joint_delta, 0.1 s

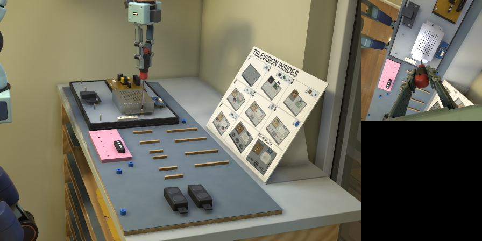R joints -16 21 -24 97 9 64 -140, 508 -32 215, 0 0 -100, 78 62 0, 30. Torso joints 396. Base. Camera 60 -1646 644, 32 88 -35, 95 -32 4

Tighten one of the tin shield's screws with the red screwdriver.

R502504502503502493499486 B500500500
